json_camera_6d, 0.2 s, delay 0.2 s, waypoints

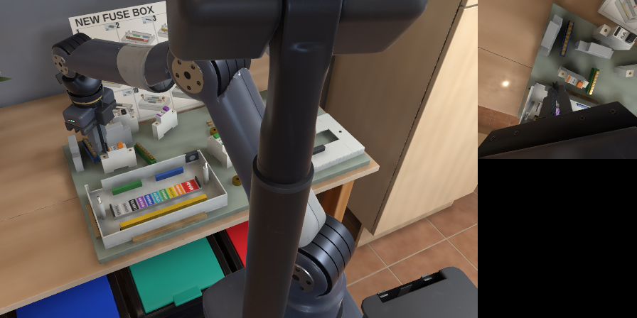R -312 -35 996, -2 72 70, 40 -63 66, 9. Camera 806, 3 -72 -70
{"arm": {"position": [-0.312, -0.035, 0.996], "rotation": [-0.915, -0.297, 0.275, 0.404, -0.630, 0.664], "gripper": 0.009}}

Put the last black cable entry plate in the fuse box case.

{"arm": {"position": [-0.322, 0.015, 0.978], "rotation": [-0.936, 0.231, -0.265, -0.351, -0.659, 0.665], "gripper": 0.000}}
